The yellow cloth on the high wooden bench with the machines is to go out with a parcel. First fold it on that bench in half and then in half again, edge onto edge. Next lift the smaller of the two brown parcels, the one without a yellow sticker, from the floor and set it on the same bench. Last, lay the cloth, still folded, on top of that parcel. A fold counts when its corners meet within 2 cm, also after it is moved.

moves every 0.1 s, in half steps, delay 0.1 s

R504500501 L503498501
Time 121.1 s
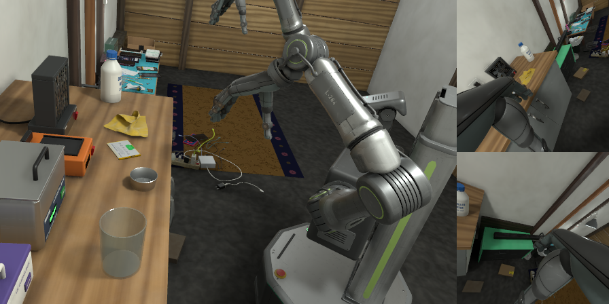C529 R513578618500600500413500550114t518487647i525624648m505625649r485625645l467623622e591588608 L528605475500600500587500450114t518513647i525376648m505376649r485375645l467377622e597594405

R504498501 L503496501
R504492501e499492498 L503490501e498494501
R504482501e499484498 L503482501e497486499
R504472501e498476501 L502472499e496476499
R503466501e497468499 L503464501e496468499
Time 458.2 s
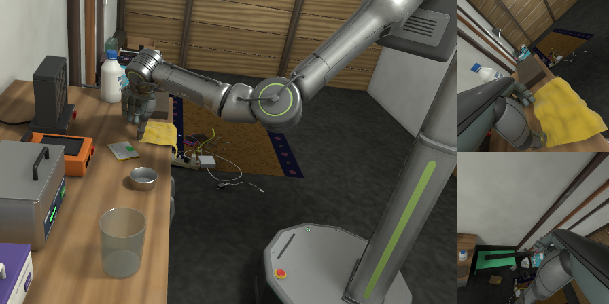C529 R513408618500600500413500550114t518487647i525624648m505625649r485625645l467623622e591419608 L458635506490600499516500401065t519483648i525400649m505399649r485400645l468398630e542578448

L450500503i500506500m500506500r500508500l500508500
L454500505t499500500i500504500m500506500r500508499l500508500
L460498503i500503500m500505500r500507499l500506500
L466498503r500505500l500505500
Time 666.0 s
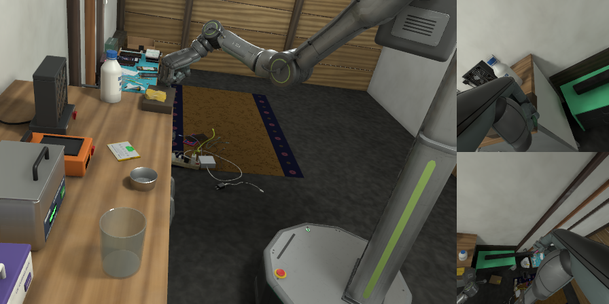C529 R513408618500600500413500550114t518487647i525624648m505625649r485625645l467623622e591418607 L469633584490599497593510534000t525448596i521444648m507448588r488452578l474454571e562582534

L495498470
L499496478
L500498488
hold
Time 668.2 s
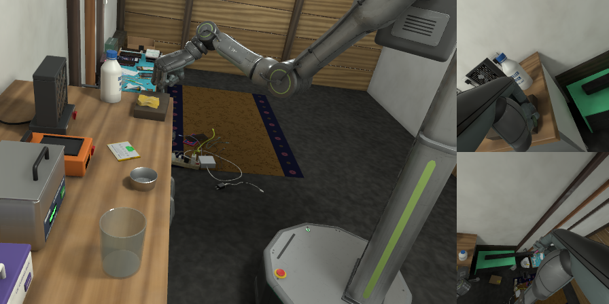C529 R513408618500600500413500550114t518487647i525624648m505625649r485625645l467623622e591418607 L465630571490599497593510534000t525448596i521444648m507448588r488452578l474454571e561586525

L505430474500492498500
L508448446502486496500
L508470422502480494500
L509484412502478492500
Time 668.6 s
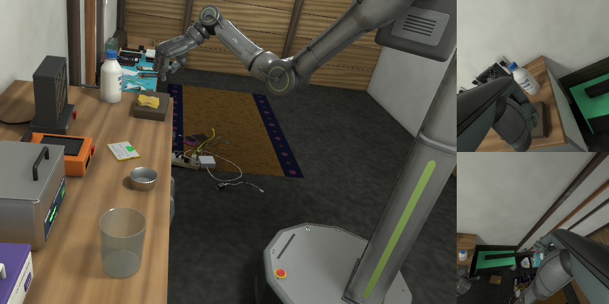C529 R513408618500600500413500550114t518487647i525624648m505625649r485625645l467623622e591418607 L466618569491600497592510538000t525448596i521444648m507448588r488452578l474454571e560586525

L511490408502478492500
L511490408502478492500
L513492408504478492500
L511492410504478494500
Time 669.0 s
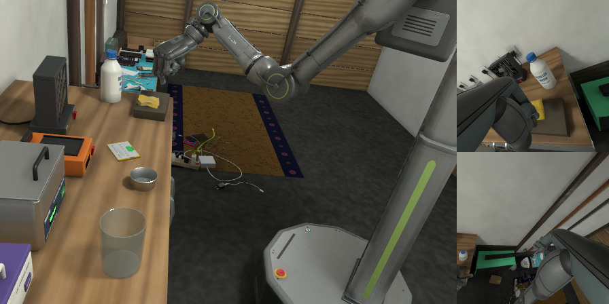C529 R513408618500600500413500550114t518487647i525624648m505625649r485625645l467623622e591418607 L467616554495600498587505550000t525448596i521444648m507448588r488452578l474454571e558589516

L510492418502480494500
L508494430502482494500
L505494454500488496500
L505496476
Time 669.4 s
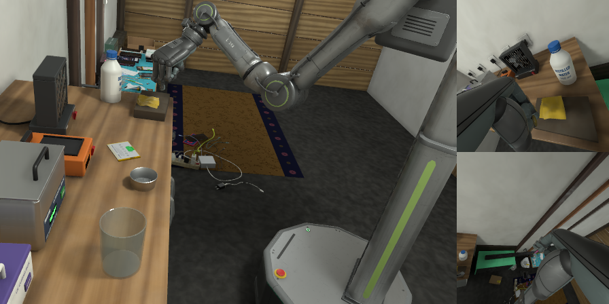C529 R513408618500600500413500550114t518487647i525624648m505625649r485625645l467623622e591418607 L469615539499600500580501560000t525448596i521444648m507448588r488452578l474454571e556591506

hold
hold
hold
hold
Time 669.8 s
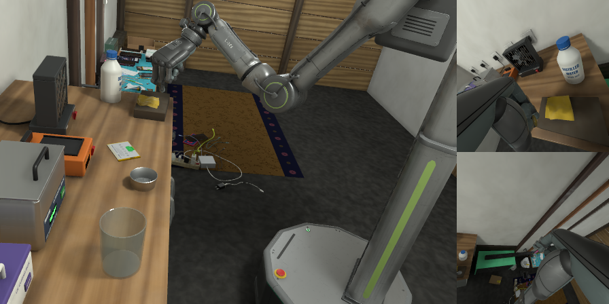C529 R513408618500600500413500550114t518487647i525624648m505625649r485625645l467623622e591418607 L469615536500600500578500562000t525448596i521444648m507448588r488452578l474454571e555591504

Lt500500502i499495502m500500501
Lt499502520i498480505m499499514r500501506l500501501
Lt496521545i500456505m498486538r499498531l501503517
Lt494554547i503444500m498452554r498474557l498488545
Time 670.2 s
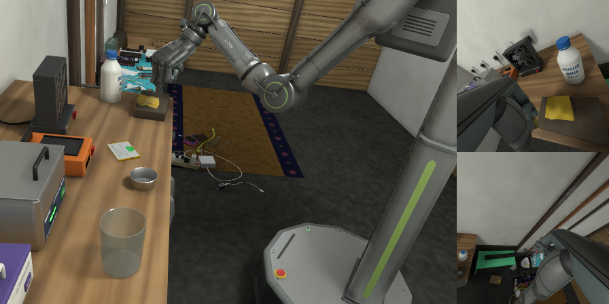C529 R513408618500600500413500550114t518487647i525624648m505625649r485625645l467623622e591418607 L469615536500600500578500562000t524448609i519431651m507449598r488453583l474455573e555591504

Lt495558529i503459497m498437544r497434557l494449554
Lt497543507i505475495m500450520r498433533l492427533
Lt499518498m500474502l494439505
Lt500507498m500486499r500481498l500472494
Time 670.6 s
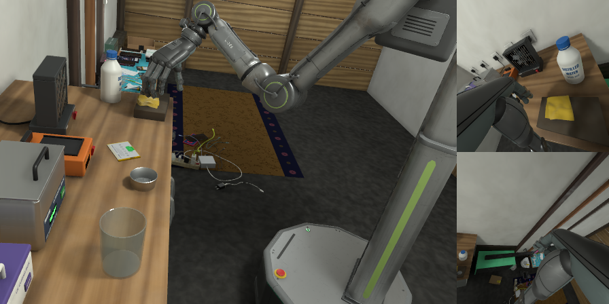C529 R513408618500600500413500550114t518487647i525624648m505625649r485625645l467623622e591418607 L469615536500600500578500562108t518509648i524380650m505386650r485389647l467396630e555591504

Lr500489498l501489495
Li500497499
Lm500499500
Lr500499500
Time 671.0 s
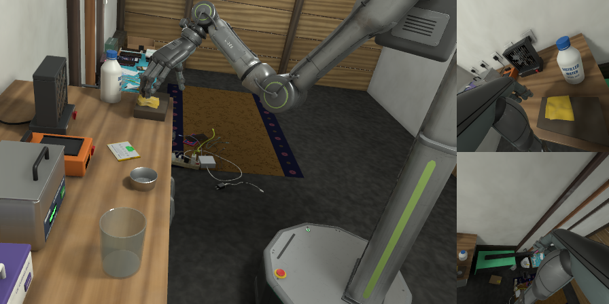C529 R513408618500600500413500550114t518487647i525624648m505625649r485625645l467623622e591418607 L469615536500600500578500562114t518513647i525378649m505375649r485375644l467379623e555591504

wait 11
L504492490496510510500t500492501i500503500m500503500r500503500l500503502
L507488478491518520500t500489501i500506500m500507500r500507500l500505503
L511484468487526528500t499487501i500508500m500509500r500510500l500508504
L513482466485528532500t499489500i500507499m500510500r500510500l500508504
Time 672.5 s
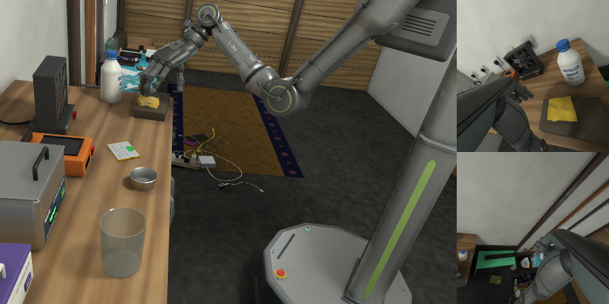C529 R513408618500600500413500550114t518487647i525624648m505625649r485625645l467623622e591418607 L469614534494600497582507557104t518504648i525384650m505380649r485380644l467383625e558593503

L513482464485528532500t500489500i500508499m500510500r500510500l500508503
L511482464485528532500t500489500i500509500m500511500r500510500l500509503
L511484464485528532500t500489500i500510500m500511500r500511500l500509502
L511486464487528534500t500489500i500510500m500511500r500511500l500510501
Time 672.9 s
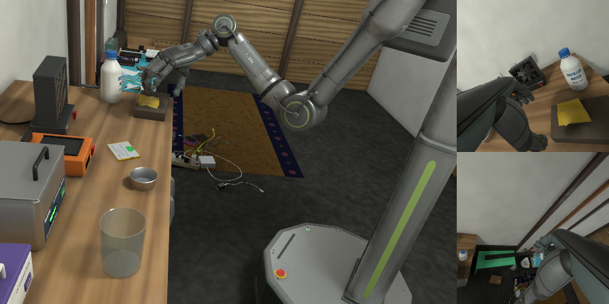C529 R513408618500600500413500550114t518487647i525624648m505625649r485625645l467623622e592418607 L470611528475596491587526541078t518490648i525395649m505394649r485393644l467394630e570599498

L511488466487528534500t500490500i500511500m500511500r500511500l500510500
L511490468487528536500t500490500i500511500m500511500r500511500l500510499
L509496472489526536500t500491500i500511500m500511500r500511500l500510500
L509504474491524538500t500492500i500511500m500511500r500511500l500510500
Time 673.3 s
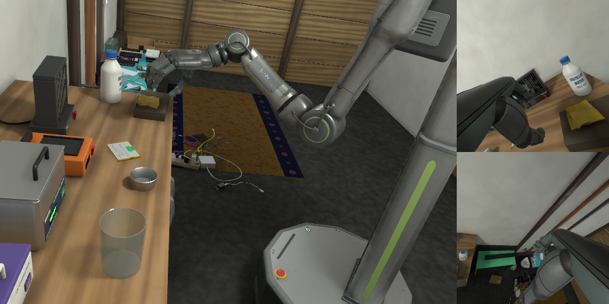C529 R513408618500600500413500550114t518487647i525624648m505625649r485625645l467623622e592418607 L470609522455589490586546523051t518477648i525409649m505408649r485408645l467408630e583604490

L509510478493524538500t500491500i500511500m500511500r500511500l500510500
L509516482495524540500t500491500i500510500m500511500r500511500l500509500
L508518484495522540500t500496500i500506500m500505500r500505500l500505500
L508522486497522540500t500497500i500504500m500505500r500505500l500503500
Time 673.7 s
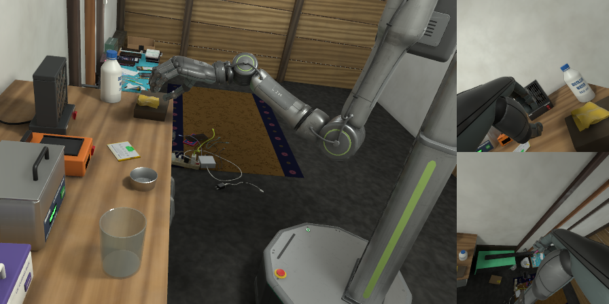C529 R513408618500600500413500550114t518487647i525624648m505625649r485625645l467623622e592418607 L470610519435576493575565510027t518467648i525422650m505422649r485422645l467420630e595606481

L506522488497522538500t500498499i500503499m500501499
L506522490497520534500t500501500i500502500m500501500r500501500
L506516494497516524500t500498500m500501500r500501500
Lt501492498i500504499m500502500
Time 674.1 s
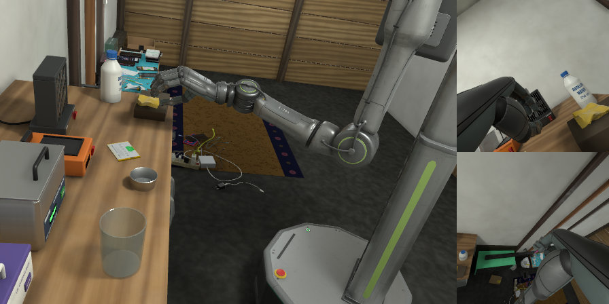C529 R513408618500600500413500550114t518487647i525624648m505625649r485625645l467623622e592418607 L470613517420560500560580500023t518466648i525425649m505424649r485424645l467422630e602606473

Lt500500501i500499500m500501500
Lt500501500i500499500
Lt499502501
hold
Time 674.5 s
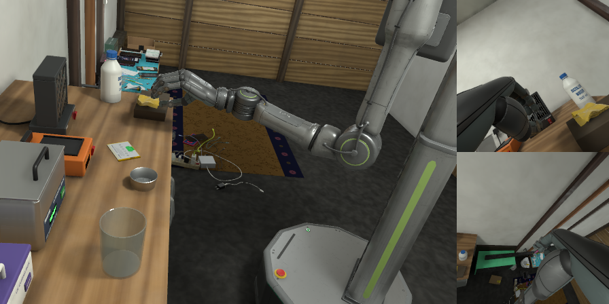C529 R513408618500600500413500550114t518487647i525624648m505625649r485625645l467623622e591418607 L470614517418558503558582498020t518464648i525426649m505425649r485425645l467422630e603606471

L502502500
L502514500
L502528502
L502536502
L502538502
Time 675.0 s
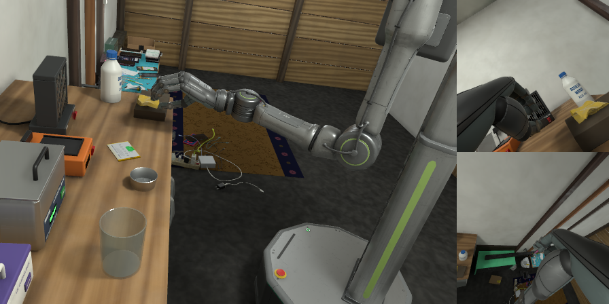C529 R513408618500600500413500550114t518487647i525624648m505625649r485625645l467623622e591418607 L470617517418558502558582498020t518463648i525426649m505425649r485425645l467422630e603606471

L502538502502500500500
L502538502
L502536500
L502530500
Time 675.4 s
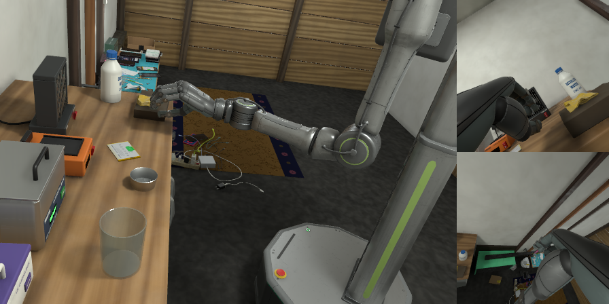C529 R513408618500600500413500550114t518487647i525624648m505625649r485625645l467623622e591418607 L470623517418558503558582499020t518463648i525426649m505425649r485425645l467422630e603606472

L504520500
hold
hold
hold
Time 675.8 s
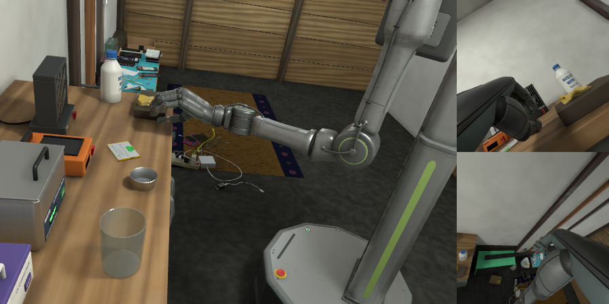C529 R513408618500600500413500550114t518487647i525624648m505625649r485625645l467623622e591418607 L470628517418558503558582499020t518463648i525426649m505425649r485425645l467422630e603606472

L502470500t500501500i500499500m500499500r500499500l500499500
L502444502t500502500i500498500r500498500
L500432504498504496500m500499500
L500436506494508492500
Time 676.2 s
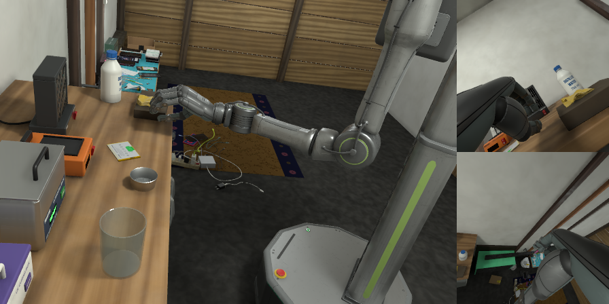C529 R513408618500600500413500550114t518487647i525624648m505625649r485625645l467623622e591418607 L470624517418558503558582499021t518464648i525425649m505424649r485424645l467421630e603606472

L498446510492514488500
L498460514492518486500
L498474516492522484500
L497484518491522482500
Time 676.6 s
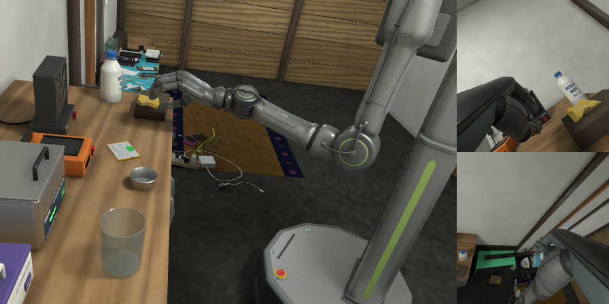C529 R513408618500600500413500550114t518487647i525624648m505625649r485625645l467623622e591418607 L470615518422563506562578492023t518465648i525424649m505424649r485423645l467421630e601606468

L495486518491524482500
L495486520489526480500
L495486520489528478500
L495486524487530476500
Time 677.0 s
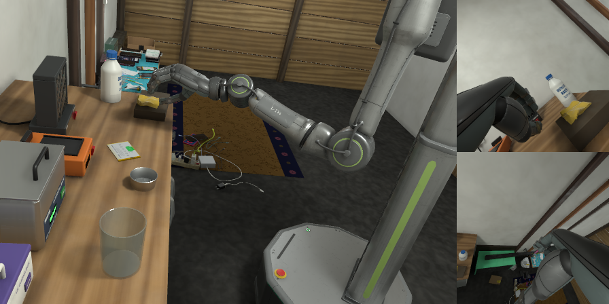C529 R513408618500600500413500550114t518487647i525624648m505625649r485625645l467623622e591418607 L469614521431571512569570479023t518465648i525424649m505424649r485423645l467421630e595605463

L493486526487532474500
L493486526487534472500
L493484526487534472500
L493484526487534472500
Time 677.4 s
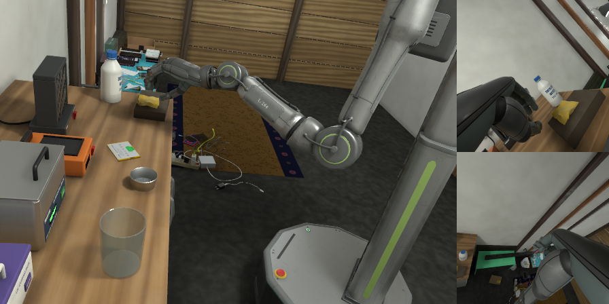C529 R513408618500600500413500550114t518487647i525624648m505625649r485625645l467623622e591418607 L468612525445582517573557462023t518465648i525424649m505424649r485423645l467421630e584601457

L493486528485534474500
L493492528483534475500
L491496528481536479500
L491502526481536481500
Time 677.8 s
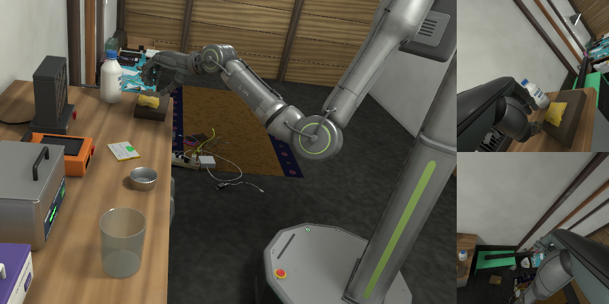C529 R513408618500600500413500550114t518487647i525624648m505625649r485625645l467623622e591418607 L467611530462591518571541443023t518465648i525424649m505424649r485423645l467421630e569596454

L491506526478536485500
L491510526478536487500
L491510528478538489500
L493510528478538491500
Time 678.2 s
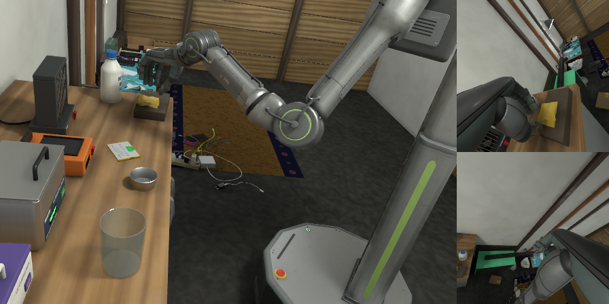C529 R513408618500600500413500550114t518487647i525624648m505625649r485625645l467623622e591418608 L466613534474596513560526425023t518465648i525424649m505424649r485423645l467421630e558591457

L493514528478538491500
L493520526478536489500
L495530522482530491500
L498538516488520494500
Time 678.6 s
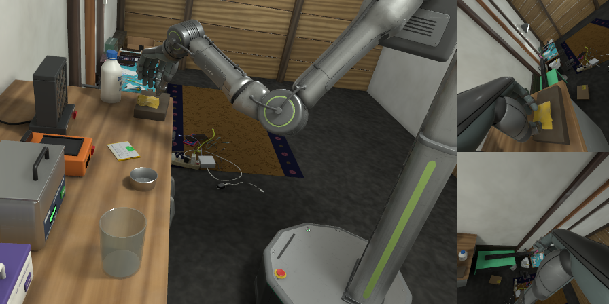C529 R513408618500600500413500550114t518487647i525624648m505625649r485625645l467623622e591418607 L464616539482598505543513410023t518465648i525424649m505424649r485423645l467421630e548588464

L502534508494510498500
hold
hold
hold
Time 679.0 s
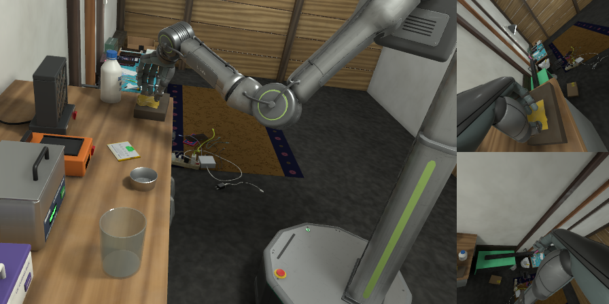C529 R513408618500600500413500550114t518487647i525624648m505625649r485625645l467623622e591418607 L464622540485599501535506406023t518465648i525424649m505424649r485423645l467421630e546587468

L502498500
hold
L502500502
L502506502498500500500
L502514502
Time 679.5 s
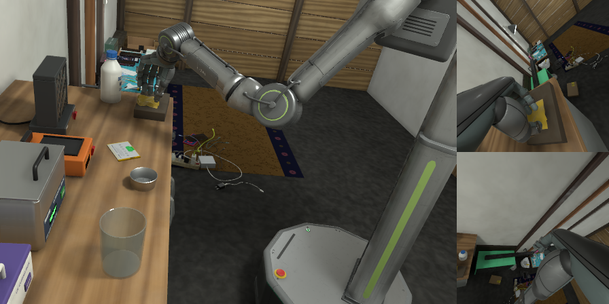C529 R513408618500600500413500550114t518487647i525624648m505625649r485625645l467623622e591418607 L464622540484599501535507406023t518465648i525424649m505424649r485423645l467421630e546587468

L502518502
L502520502498500498500
L502520502
L502516502
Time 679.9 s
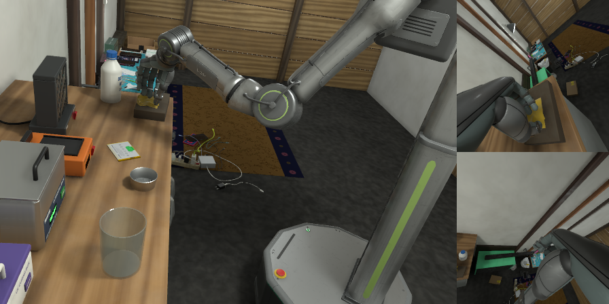C529 R513408618500600500413500550114t518487647i525624648m505625649r485625645l467623622e591418607 L464625540485599500535505406023t518465648i525424649m505424649r485423645l467421630e547588469

L502510502
hold
hold
hold
